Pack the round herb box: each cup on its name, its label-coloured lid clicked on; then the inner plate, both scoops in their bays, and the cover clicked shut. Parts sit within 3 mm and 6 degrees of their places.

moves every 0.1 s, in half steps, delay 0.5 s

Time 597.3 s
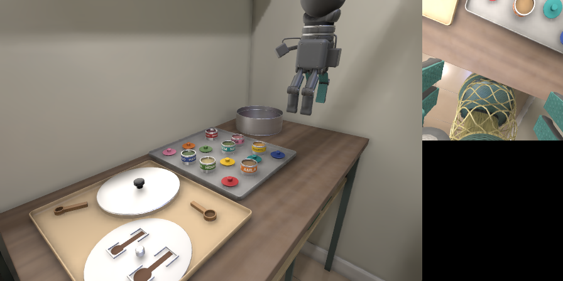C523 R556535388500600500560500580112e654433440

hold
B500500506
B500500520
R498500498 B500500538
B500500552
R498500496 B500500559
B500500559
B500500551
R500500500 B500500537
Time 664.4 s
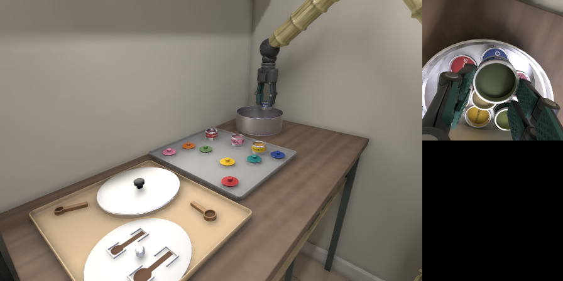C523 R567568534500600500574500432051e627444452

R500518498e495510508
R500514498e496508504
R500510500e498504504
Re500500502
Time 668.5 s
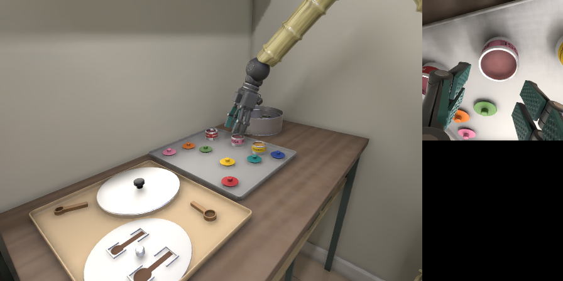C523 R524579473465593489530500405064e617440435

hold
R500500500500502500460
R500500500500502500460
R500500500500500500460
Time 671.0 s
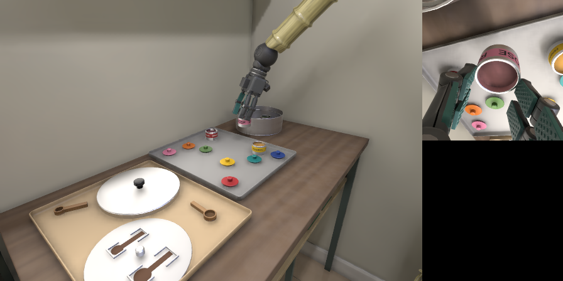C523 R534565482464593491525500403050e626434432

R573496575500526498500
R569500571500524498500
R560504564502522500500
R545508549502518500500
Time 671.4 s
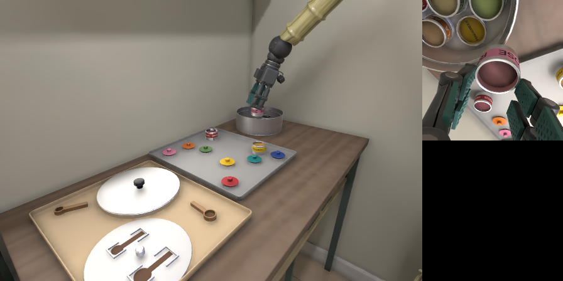C523 R550560499462593497505499400050e635430434

R530510530500512498500
R517512515500506498500
R508508507
hold
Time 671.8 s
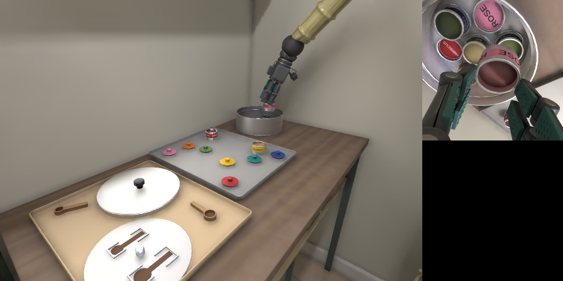C523 R566560515463593505486499401050e641429437

hold
hold
R500510498
R502524498
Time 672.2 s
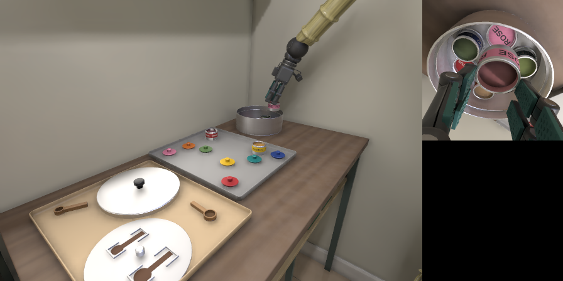C523 R571562521464593508479500402050e642430440

R502546500500502500500
R502560500
R502564500
R500558498e505524546
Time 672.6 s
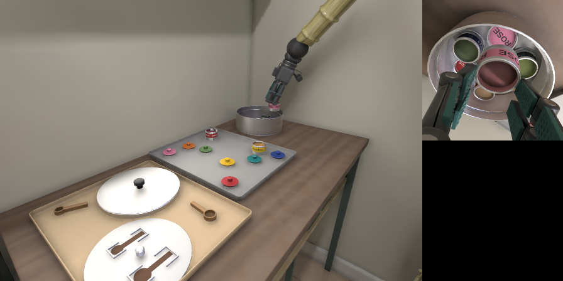C523 R572563521464593508479500402050e641430440

R500542498e505518536
R502528498e500514522
R500518498e499510514
R500514498e499508510
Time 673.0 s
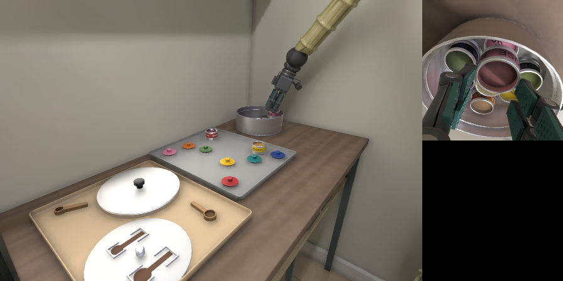C523 R572574521464593508478500402050e640433445

Re500504506
hold
hold
hold
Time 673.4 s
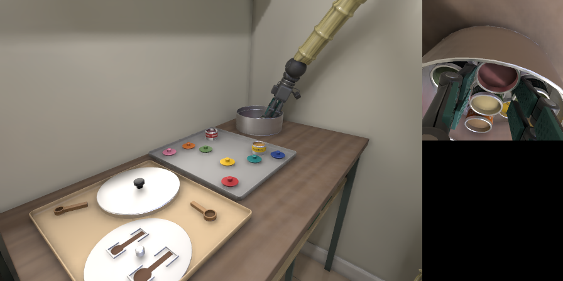C523 R572583521464593508478500402050e640438453

hold
hold
R502498500
hold
hold
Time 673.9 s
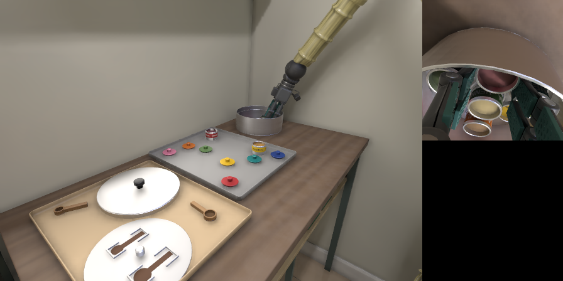C523 R572584521464593508478500402050e641439455

R500498500502500500510
R500500500502500500506
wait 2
R500492500
R498482498
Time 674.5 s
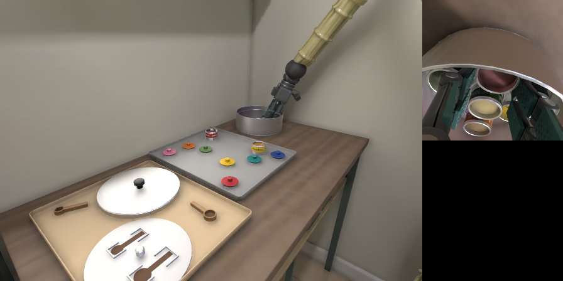C523 R572584521464593508478499402050e641439455

R490464493
R477448488
R455444479500494500500
R434450469500486500500
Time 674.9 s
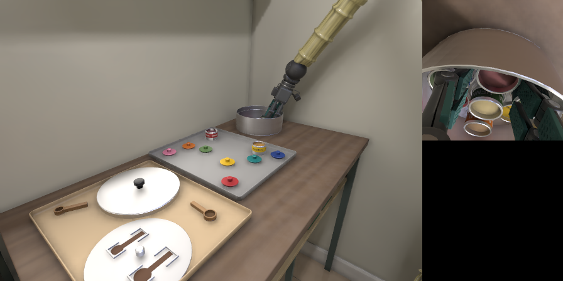C523 R572584521464593508478500402056e641439455

R420466464500476500500
R417480460498468500500
R417490460498466500507
R417494460500464500500
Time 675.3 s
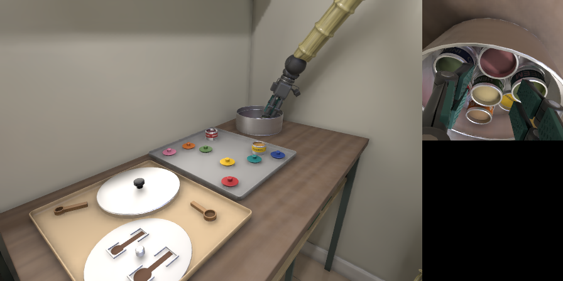C523 R570577520464593508478500402056e640436449

R415500460500462500500
R415502460500462502500
R417504460500462502500
R419504460500464502500
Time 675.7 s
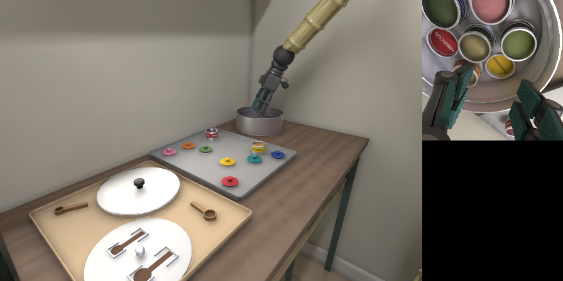C523 R554569513463593502494500400056e633435443

R419506460500464502500
R419510460500462502500
R421514460498464502500
R420516462498464502500
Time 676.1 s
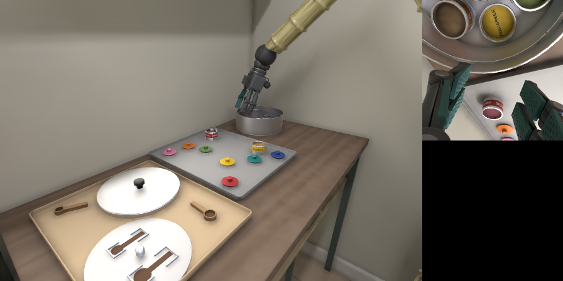C523 R535569505465593492522500402063e625440445

R428520465500466502500
R442526472500472502500
R461526479500478502500
R481522489500486502500e487526517
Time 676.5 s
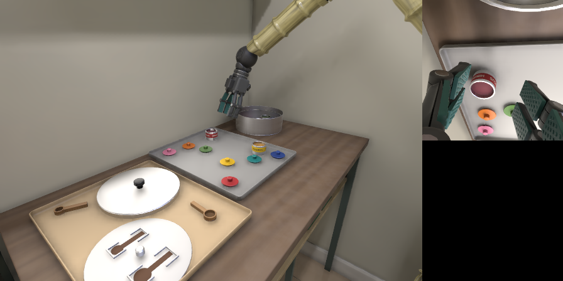C523 R517570497468593483548500412063e615448448

R492514495500492502500
R498506498
R500502498500500500500
hold
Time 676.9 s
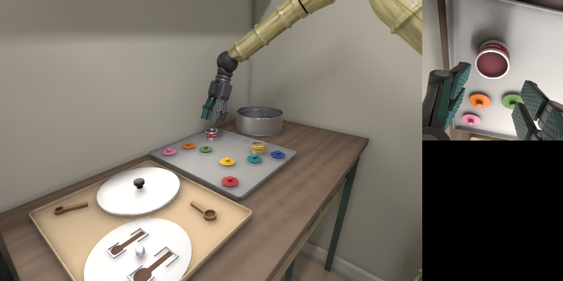C523 R502575490473593475569500427063e605459451

hold
R502504502
R502512504
R502520504
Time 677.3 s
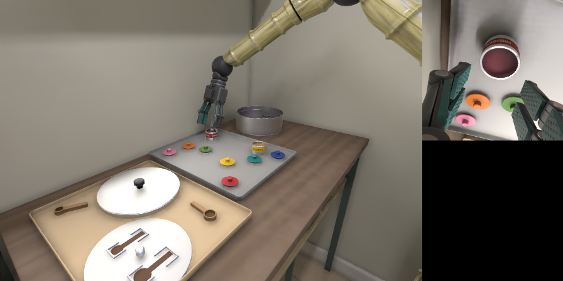C523 R499578488475593472574500433063e603463453

R502522504
R502518502
R502512500
hold
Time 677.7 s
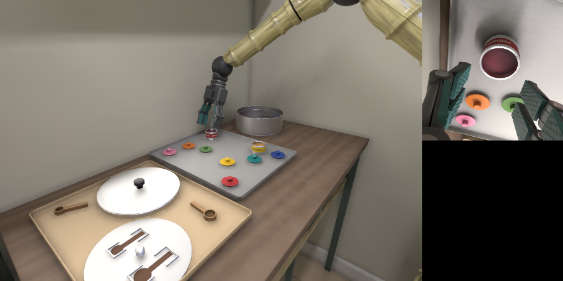C523 R499579488475593473574500432063e603463453

hold
R500498500500500500460
R500500500500500500460
R500500500500500500460
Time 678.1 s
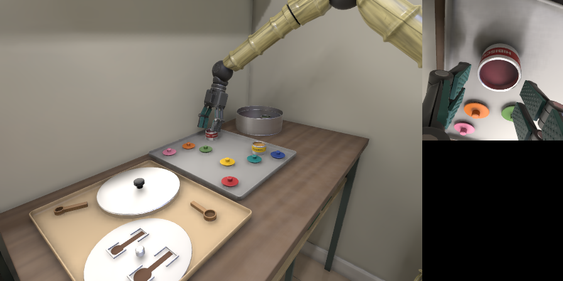C523 R499583489475593473574500432063e602465454

R500500498500500500460
R500500498500500500490
R500500498500500500490
R500500500500500500490
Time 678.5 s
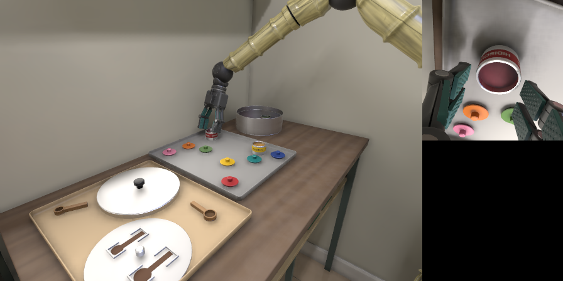C523 R500584489475593472574500432063e602465455

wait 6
R500502498
hold
hold
R500490500
R502476502
R508452507
R517432513
R532426528500494500500
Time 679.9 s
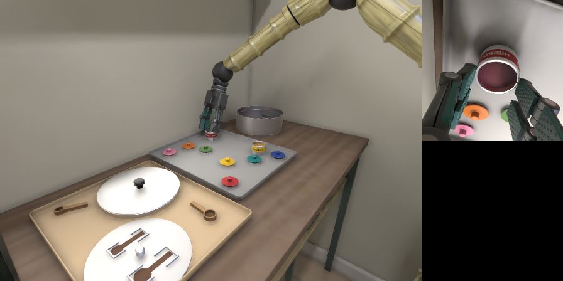C523 R500584489475593473574500432051e602465455

R547434541500486500500
R556450552500476500500
R558464552500466500500
R559476550500462498500
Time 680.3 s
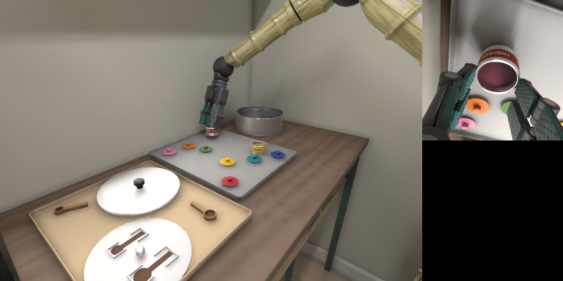C523 R501577491475593473574500432051e603463454

R558482552500462498500
R562488555500462500500
R564492557500462500500
R562496557500462498500
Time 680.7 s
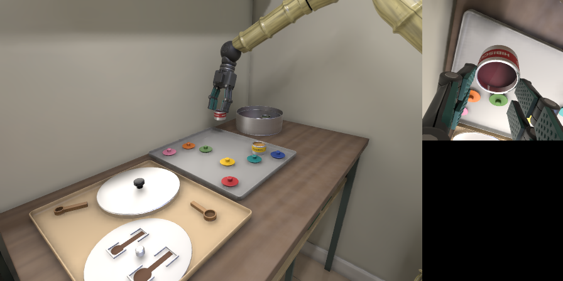C523 R512564500478593470582501443051e613457457

R560496554502462498500
R562496555502462500500e529518538
R564494557500462500500e531520538
R564498557500462500500
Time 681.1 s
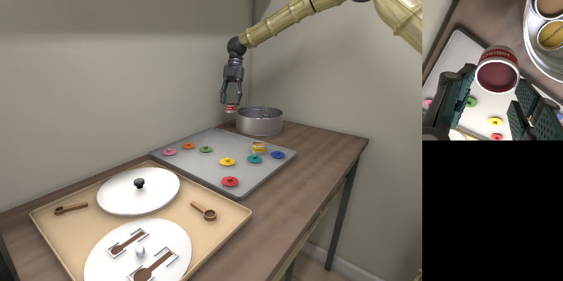C523 R525561511487593465595501468051e621459466

R560502554500464498500
R555504548500466498500
R547504541502470500500
R532508528502480500500
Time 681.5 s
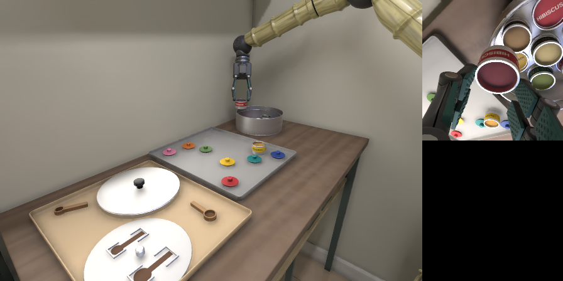C523 R539560523498593463600501496051e627463474

R517510515500488498500
R506508504500494498500
R502502500
hold
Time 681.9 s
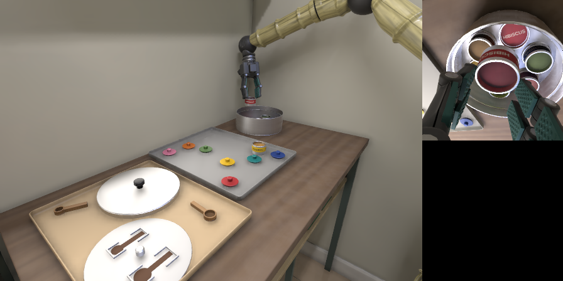C523 R551561535508593463598501522051e632467481

hold
hold
hold
R498510498
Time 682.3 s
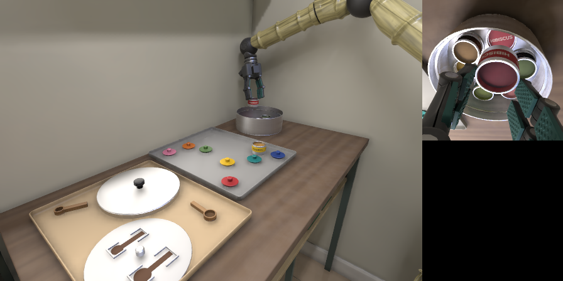C523 R555563538511593464595500530051e633469483

R498524498
R496546498
R496562498
R498566498
R500560498e497524514
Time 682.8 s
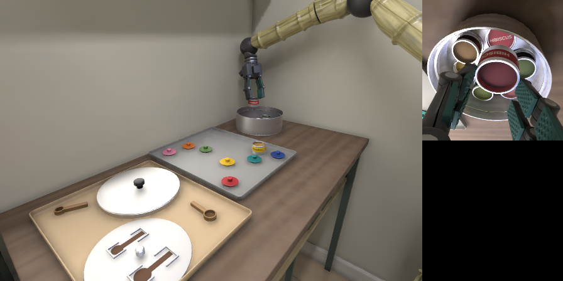C523 R555562538511593464595500530051e633469483

R500544498
R500528498
R500518498
R500514498
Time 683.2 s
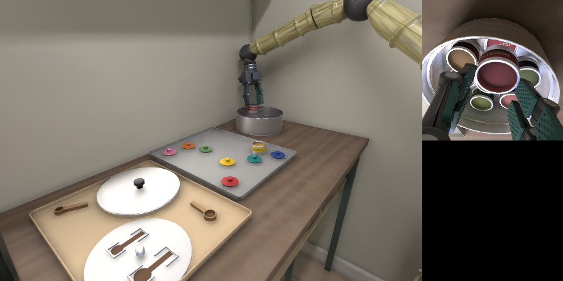C523 R554572538512593464595500530051e631473484

hold
hold
R500500500
hold
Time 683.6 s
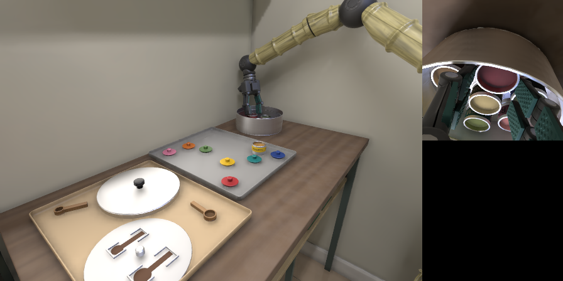C523 R554582538512593464595500530051e630477487

R500500500500500502510
R500500500500500502506
hold
hold
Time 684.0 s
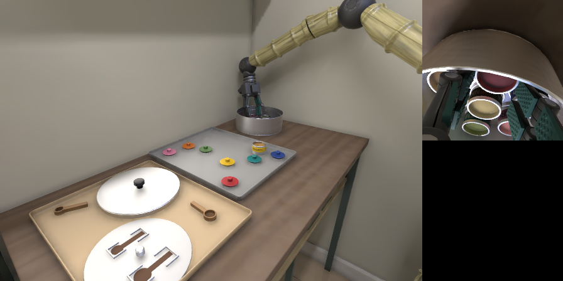C523 R554584537512593464595500530051e629478487

hold
R500488498
R498476494
R497456480
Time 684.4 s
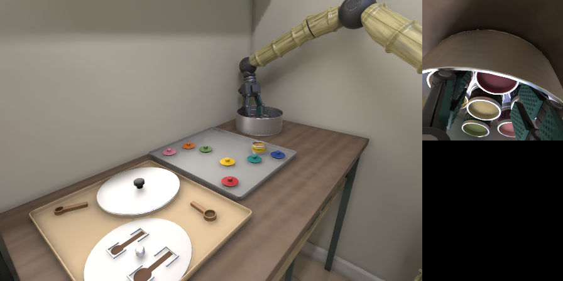C523 R554584538511593464595500530058e630478487

R497442464502498500500
R496444442502492498500
R495456425500484498500
R496470421500476500500
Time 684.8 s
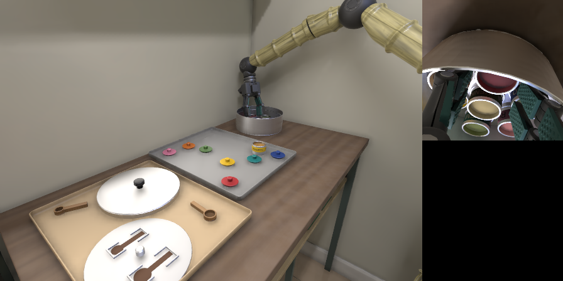C523 R554584538511593464595501530057e630477487

R497482426500468500507e506468474
R497490426498464500500e502476478
R495494425498464500500e496476476
R495496423500464498500e494476474
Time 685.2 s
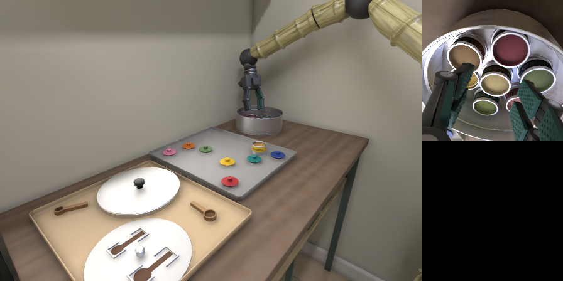C523 R554573530512593465595500532057e632469482

R497498424500464498500
R495500423500464500500
R495504425500464500500
R495504425498464500500
